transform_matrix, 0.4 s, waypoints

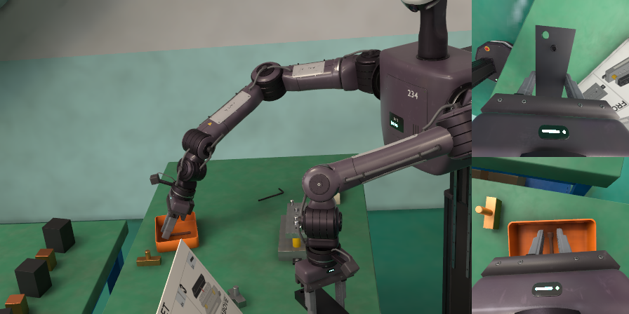R 681 -401 24, 45 -13 -88, -27 -96 0, 26. L 568 300 140, 0 0 -100, 100 0 0, 56. Base. Camera 1189 1382 1053, -35 -84 -41, -90 42 -9
right matrix: 0.850 -0.274 0.450 0.681 -0.242 -0.962 -0.127 -0.401 0.468 -0.001 -0.884 0.024; gripper: 0.026
left matrix: 0.005 1.000 0.003 0.568 1.000 -0.005 -0.001 0.300 -0.001 0.003 -1.000 0.140; gripper: 0.056
base: 0.000 0.000 0.000

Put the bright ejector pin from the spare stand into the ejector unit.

right matrix: 0.853 -0.274 0.445 0.672 -0.244 -0.962 -0.124 -0.397 0.462 -0.003 -0.887 0.084
left matrix: 0.001 1.000 -0.003 0.568 1.000 -0.001 0.000 0.300 0.000 -0.003 -1.000 0.145; gripper: 0.046
